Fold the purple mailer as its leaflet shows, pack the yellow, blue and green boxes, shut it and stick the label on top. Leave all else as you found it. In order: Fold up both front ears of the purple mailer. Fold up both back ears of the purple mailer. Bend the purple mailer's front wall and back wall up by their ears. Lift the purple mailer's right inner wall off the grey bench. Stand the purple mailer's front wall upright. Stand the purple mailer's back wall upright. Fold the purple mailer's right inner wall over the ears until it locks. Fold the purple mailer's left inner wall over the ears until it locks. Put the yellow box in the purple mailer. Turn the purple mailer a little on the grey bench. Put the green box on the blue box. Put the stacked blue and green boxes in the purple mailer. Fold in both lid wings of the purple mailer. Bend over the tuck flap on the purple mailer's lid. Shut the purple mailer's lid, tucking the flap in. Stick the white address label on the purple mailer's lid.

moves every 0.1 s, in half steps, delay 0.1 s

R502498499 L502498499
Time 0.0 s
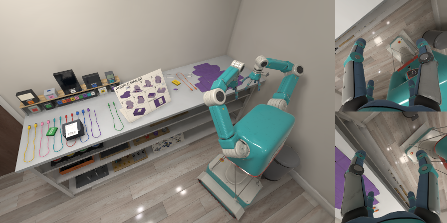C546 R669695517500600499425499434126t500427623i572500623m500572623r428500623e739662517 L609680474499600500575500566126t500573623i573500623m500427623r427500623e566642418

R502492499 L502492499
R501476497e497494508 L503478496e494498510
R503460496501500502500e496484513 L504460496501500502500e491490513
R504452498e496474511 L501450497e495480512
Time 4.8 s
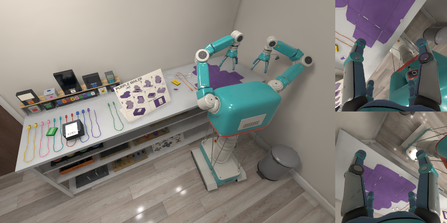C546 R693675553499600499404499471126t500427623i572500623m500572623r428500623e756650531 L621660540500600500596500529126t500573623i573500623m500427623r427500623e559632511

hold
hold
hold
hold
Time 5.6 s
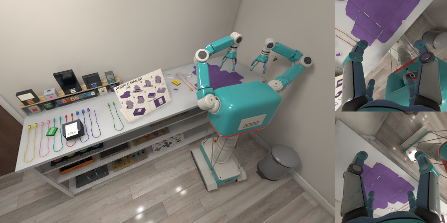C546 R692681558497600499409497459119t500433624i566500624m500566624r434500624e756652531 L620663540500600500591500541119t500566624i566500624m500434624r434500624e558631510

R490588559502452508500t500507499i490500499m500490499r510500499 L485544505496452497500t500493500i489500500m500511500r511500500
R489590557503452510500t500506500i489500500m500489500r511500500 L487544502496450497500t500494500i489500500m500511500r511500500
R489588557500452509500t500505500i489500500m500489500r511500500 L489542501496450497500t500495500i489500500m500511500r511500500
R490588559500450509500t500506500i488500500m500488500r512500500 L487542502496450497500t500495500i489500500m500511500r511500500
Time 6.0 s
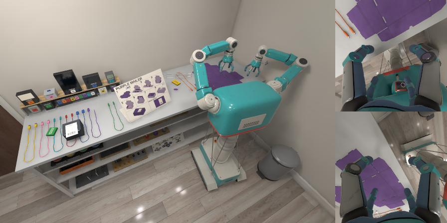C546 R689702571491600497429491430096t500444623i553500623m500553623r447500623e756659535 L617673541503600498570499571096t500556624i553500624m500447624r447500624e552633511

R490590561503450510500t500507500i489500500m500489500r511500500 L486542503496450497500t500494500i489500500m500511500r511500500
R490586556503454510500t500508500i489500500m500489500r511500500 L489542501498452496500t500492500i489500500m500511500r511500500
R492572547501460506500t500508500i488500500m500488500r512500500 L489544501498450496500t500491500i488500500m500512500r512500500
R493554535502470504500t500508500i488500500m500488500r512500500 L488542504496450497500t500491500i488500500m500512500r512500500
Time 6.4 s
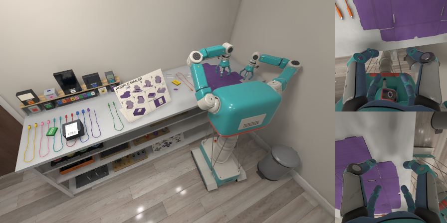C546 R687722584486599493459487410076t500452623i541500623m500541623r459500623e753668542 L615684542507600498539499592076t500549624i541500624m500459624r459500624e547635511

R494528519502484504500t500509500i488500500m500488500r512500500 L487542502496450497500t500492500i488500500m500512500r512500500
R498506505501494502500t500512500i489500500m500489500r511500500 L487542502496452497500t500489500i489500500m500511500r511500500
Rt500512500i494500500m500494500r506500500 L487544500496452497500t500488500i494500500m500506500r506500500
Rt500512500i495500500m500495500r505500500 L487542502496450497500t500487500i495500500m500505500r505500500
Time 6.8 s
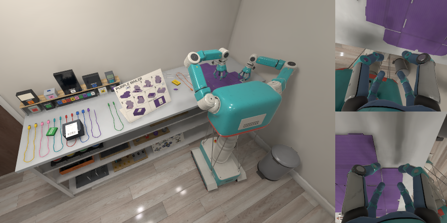C546 R686728588485598492470487405051t500463623i528500624m500528624r472500624e750673546 L612694543510599498502502600052t500537624i528500624m500472624r472500624e542637511

Rt500504499i493500498m500493498r507500498 L488542504496450497500t500495499i493500498m500507498r507500498
Rt500514495i477500490m500477490r523500490 L489544501498450496500t500486495i477500490m500523490r523500490
Rt500503499i496500499m500496499r504500499 L489542501498450496500t500497499i496500499m500504499r504500499e491500496
Rt500513496i486500494m500486494r514500494 L487542502496450497500t500488496i487500494m500513494r513500494e494498496
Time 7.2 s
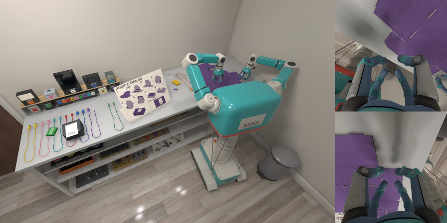C546 R686728588485598492470487406026t500476621i515500620m500515620r485500620e750673546 L609704544513599500464504593026t500524621i515500620m500485620r485500620e539639510

Rt500498502i512500504m500512504r488500504 L487542502496450497500t500502502i512500504m500488504r488500504
Rt500498502 L487542502496452497500
Ri512500504m500512504r488500504 L487544502496452497500
Ri506500502m500506502r494500502 L489544501496450497500i506500502m500494502r494500502
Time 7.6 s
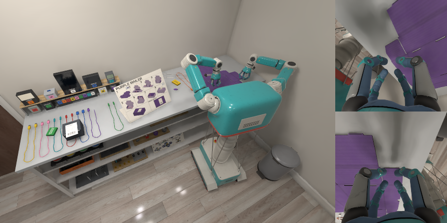C546 R686728588485598492470487406031t500477622i521500622m500521622r479500622e750673546 L606714545515599503432508573031t500523622i521500622m500479622r479500622e538639510

L489542501496450497500
L489540501496452497500
L489536501498458496500
L491528500499466498500
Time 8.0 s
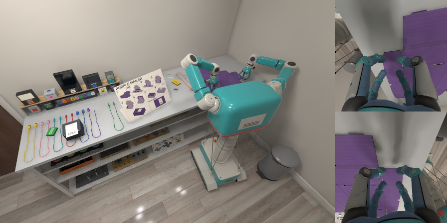C546 R686728588485598492470487406035t500476623i524500623m500524623r476500623e750673546 L604724546516599506411512543036t500524623i525500623m500475623r475500623e538640511

L496514500500480500500
L500504500500492500500
hold
hold
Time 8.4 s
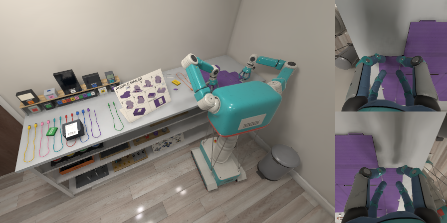C546 R686728588485598492470487406035t500476623i524500623m500524623r476500623e750673546 L603728546516598508406512531036t500524623i525500623m500475623r475500623e539641511

hold
hold
hold
R501496497 L501494497
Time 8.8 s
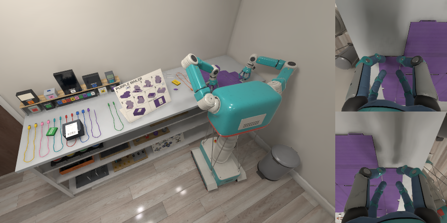C546 R686728588485598492470487406035t500476623i524500623m500524623r476500623e750673546 L603728546516598508406512531036t500524623i525500623m500475623r475500623e539641511

hold
hold
hold
R500510500 L501510497
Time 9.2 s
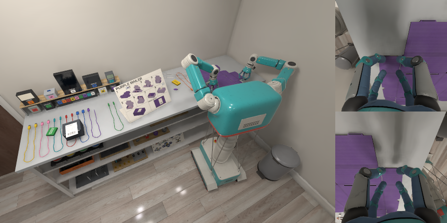C546 R686727588485598492470487406035t500476623i524500623m500524623r476500623e750673546 L603727546516598508406512531036t500524623i525500623m500475623r475500623e539640511

R498524501 L501522497
R496530502 L502528499500502500500
R497528499 L502524499
R499516498 L502512499
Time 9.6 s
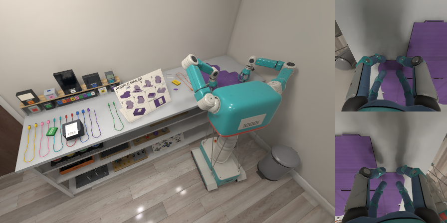C546 R685733588485598492470487406035t500476623i524500623m500524623r476500623e750675546 L603732546516598508406512532036t500524623i525500623m500475623r475500623e539643513

R499504498 L502504499
hold
hold
hold
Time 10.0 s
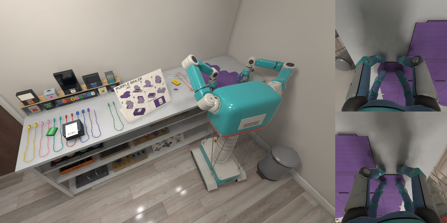C546 R685735588485598492469488406035t500476623i524500623m500524623r476500623e749676546 L603734546516598508406512532035t500524623i525500623m500475623r475500623e540644513

L501500497t500501501
L501502497
Rt500499500 L501504497
hold
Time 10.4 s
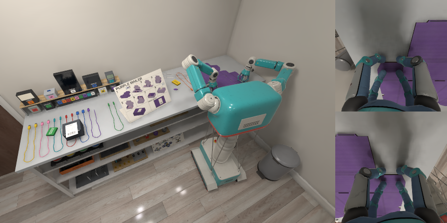C546 R685735588485599492470488406035t500476623i524500623m500524623r476500623e749676546 L603734546515598508406512532035t500524623i525500623m500475623r475500623e540644513

hold
Rt500499501 Lt500502501
hold
R498498496 L504504500
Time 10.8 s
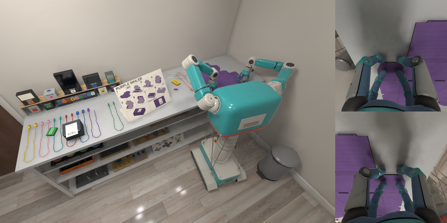C546 R685735588485599492470488406035t500476623i524500623m500524623r476500623e749676547 L603734546515599508406512532035t500524623i525500623m500475623r475500623e540643513

R496500496 L507504501
R491500496 L511502504
R488500495 L512502505t500502501
R490500494 L511502504t500502501
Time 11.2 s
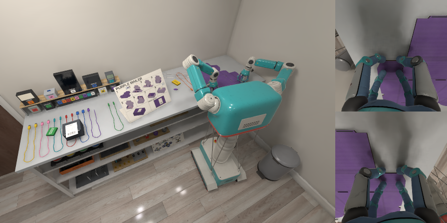C546 R684734588485599492469488406036t500475623i524500623m500524623r476500623e749676547 L605734547515599508406512532036t500524623i525500623m500475623r475500623e541644514

R493500495 L507500501
R496500496 Lt500502501
L504502500
Li499500500
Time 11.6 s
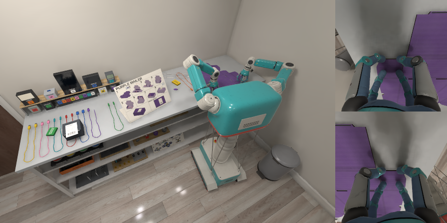C546 R683734587485599492469488406036t500475623i526500623m500524623r476500623e749676547 L606734547515599508406512532036t500525623i526500623m500475623r475500623e542644515

hold
Li498500500
R496500497 L504502500
R494500496501500502500i498500500 L505502502
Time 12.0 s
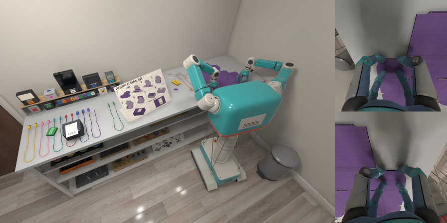C546 R683734587485599492469488406036t500475623i526500623m500524623r476500623e749676547 L606734547515599508406512532036t500525623i526500623m500475623r475500623e543644515

R493500495 L508502503i497500499
R493502495e497494504 L508502503t500501500
Ri496500499 Li495500499
Rt500500499i494500499
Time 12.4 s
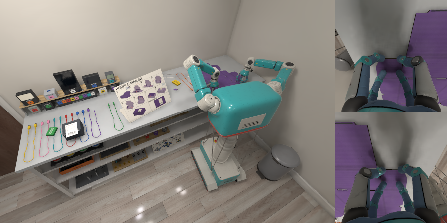C546 R682734587485599493469489405036t500475624i528500624m500524623r476500623e748675547 L606734548514599507406511532036t500525623i528500623m500475623r475500623e543645515

Li494500499
Rt500501499i493500499 Li493500499
Ri492500499 Lt500500501
R496500493i491500498 L508500498i492500499
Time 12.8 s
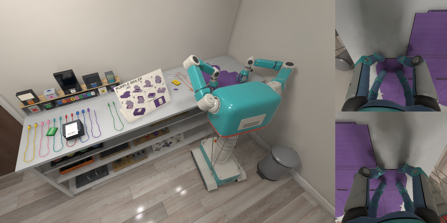C546 R682734587485599493470489405036t500475623i528500624m500524623r476500623e748675547 L606734548514599507406511532037t500525623i528500623m500475623r475500623e543645515

R495500491 L509500495e507494501
R496500479t500500501i490500498 L511500486i491500498
R498500470 L511500474
R497500463i488500497 L511500468t500500499i491500498
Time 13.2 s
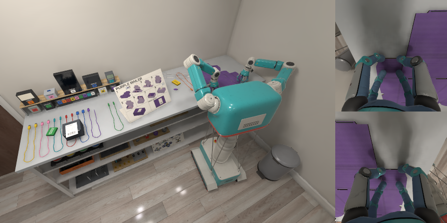C546 R683734585485599493470489405036t500475623i529500624m500524623r476500623e749674547 L606733545514599507406511533036t500525624i527500624m500475623r475500623e543643514

R499500462 L511500468i490500497
R500500460i487500496 L512498467t500499499
R500500460i487500496 L512498467
R498500461i486500495 L513498469501498497500
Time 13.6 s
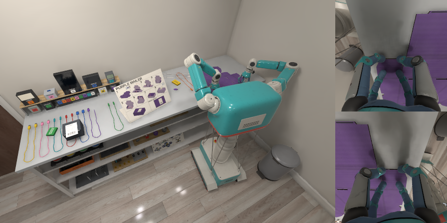C546 R684734578486599493470489405036t500475624i528500624m500524623r476500623e752673543 L607734538514599507406511532036t500525623i526500624m500475623r475500623e544640513

R499500462 L511498470i490500497
R497500468497500504500i485500495 L511498474
R496500475i485500495 L511498481
R495498485
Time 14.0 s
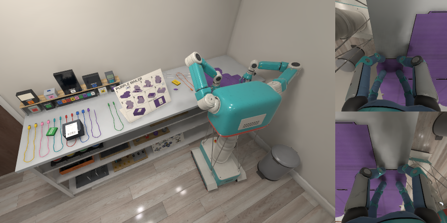C546 R685734572485599493470489405036t500475624i528500624m500524623r476500623e755671540 L608734532514599507406511532036t500525623i526500624m500475623r475500623e545638512

R493498490t500500499i484500494 Li489500497
hold
Ri483500494
hold
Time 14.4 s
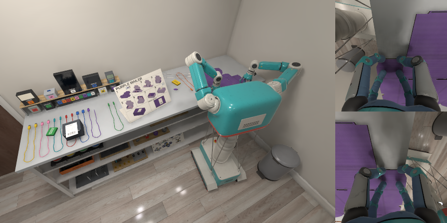C546 R685734571485599493470489405036t500475623i527500624m500524623r476500623e756671540 L608734531514599507406511532036t500525623i526500624m500475623r475500623e546637512

R495496494 L507496501i488500496
R496494496496500506500i482500493 L504494500504498494500t500500501
R496490496495500512500i482500493 L504490500507498487500
R496488496492502515500 L504486500509498482500
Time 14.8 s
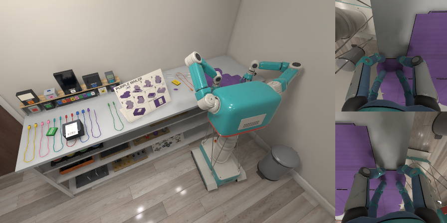C546 R685734571483598491471487405036t500475623i525500623m500524623r476500623e756671539 L608734531516598508406513532036t500525623i526500624m500475623r475500623e545637511

R496484496488502522500 L505480502512498478500
R494480496486500525500 L506476504512500476500i487500495
R490474494487500527500 L509470504515500472500
R487470493488502529500 L513466504514498470500t500500499
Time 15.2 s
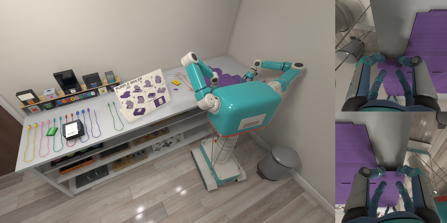C546 R686730571470594484473475407036t500475623i525500623m500524623r476500623e758670536 L608730531530594515409524534036t500525624i526500624m500475623r475500623e538635508

R480466488488502524500i483500493 L521460510511500474500i486500495e479492481
R472466485491500518500 L530460514509500482500t500499499e495490489
R461470481495500512500 L537462519505498488500
R458476479i493500499 L541468524t500498500i492500498m500501500r501500500
